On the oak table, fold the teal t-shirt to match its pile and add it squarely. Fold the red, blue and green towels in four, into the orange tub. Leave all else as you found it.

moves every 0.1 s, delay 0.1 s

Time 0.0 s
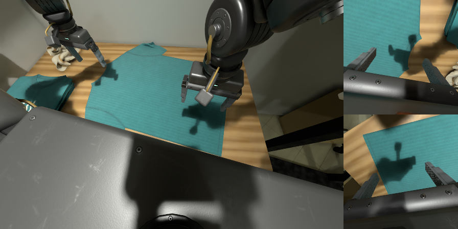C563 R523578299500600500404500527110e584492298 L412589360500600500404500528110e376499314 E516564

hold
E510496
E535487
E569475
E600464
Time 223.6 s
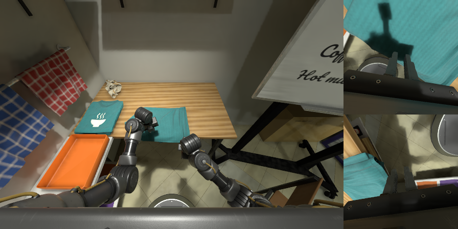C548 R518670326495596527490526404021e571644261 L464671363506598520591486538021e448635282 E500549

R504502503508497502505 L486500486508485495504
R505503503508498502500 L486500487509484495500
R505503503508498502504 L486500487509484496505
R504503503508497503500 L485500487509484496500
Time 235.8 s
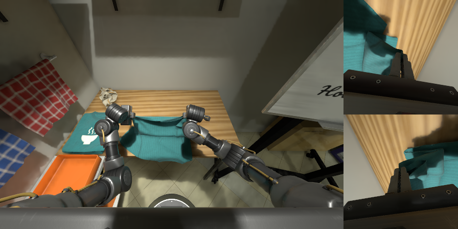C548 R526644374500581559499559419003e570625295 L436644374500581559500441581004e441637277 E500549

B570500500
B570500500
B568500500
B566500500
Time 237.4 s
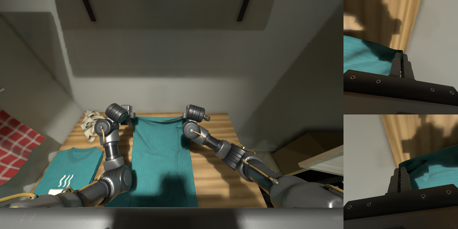C548 R526644374500581559499559419003e570625299 L436644375500581559500441581004e441637281 E500549

hold
hold
hold
hold
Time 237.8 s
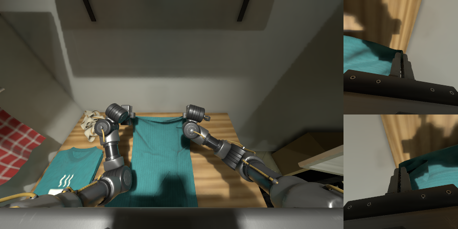C548 R526644374500581559499559419003e570625298 L436644374500581559500441581004e441637280 E500549

hold
hold
L500501500
R500505500e500505500 L500505500e500505500
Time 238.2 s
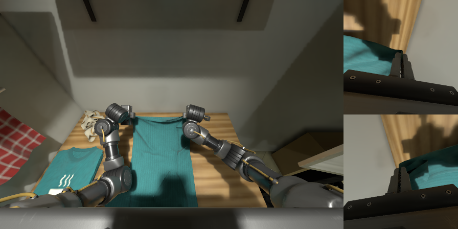C548 R526644374500581559499559419003e570625299 L436644374500581559500441581004e441637280 E500549

R500513500e500513500 L500512500e500513500
R500521500e499521499 L500521500e499520500
R500527500e496527496 L500527500e495524498
R500528500e494528494 L500528500e494524497
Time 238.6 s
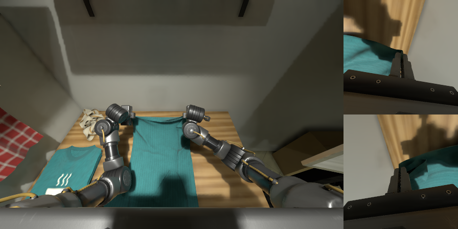C548 R526644374500581559499559419003e569624298 L436644375500581559500441581004e440636280 E500549

R500525500e497525497 L500524500e498523499
R500522500e500522500 L500522500e501522501
R500518500e505518505 L500518500e506521503
R501512500e507511508 L500512500e508516504
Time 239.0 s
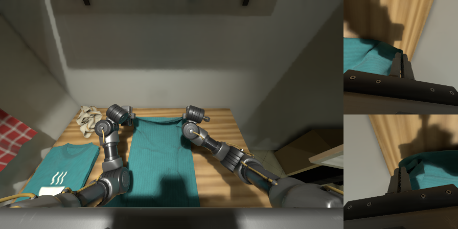C548 R526645374500581559499559419003e568625297 L436645375500581559500441581004e439636280 E500549

R501504500
hold
hold
hold
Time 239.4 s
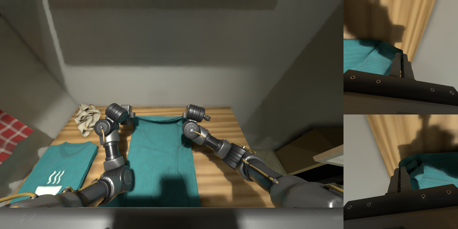C548 R526643374500581559499559419003e570624299 L436643375500581559500441581004e441637280 E500549

hold
hold
hold
hold
hold
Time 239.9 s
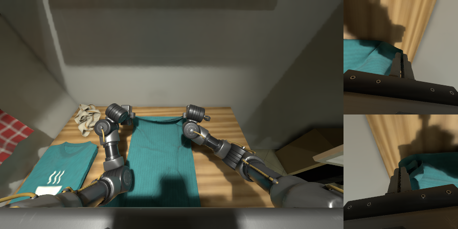C548 R526644374500581559499559419003e570624299 L436644374500581559500441581004e441637280 E500549

R500501506497500500500 L500502504497500500500
R500503512494500500500 L501504508494500500500
R500507517491500500500e470502499 L501507513490500500500
R500511521489500499500e465498502 L501510516488500500500
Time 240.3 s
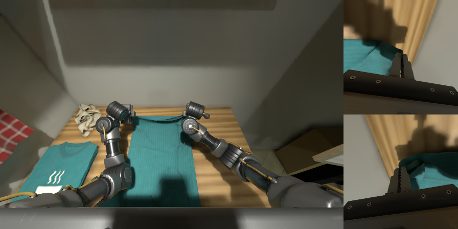C548 R526644377500584554499554416003e566625299 L436645377500584555500445584004e441636283 E500549

R501513523487500500500 L501512518487500500500
R501514522487500500500 L501514517487500500500
R501515521488500500500 L501515517487500500500
R502516519488500499500 L501516516488500500500
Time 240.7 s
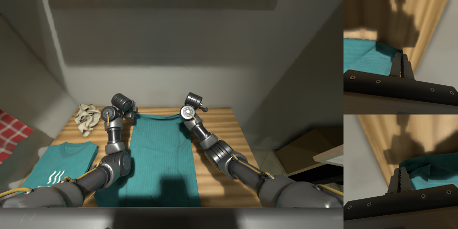C548 R527650386500592538499538408003e551622301 L437650384500592539500461592004e439629294 E500549

R502516518489500499500 L501516515489499500500
R502516516490500500500 L501516513490499500500
R502517515490500500500 L502517512490500500500
R502518514491500500500 L502518512491500499500
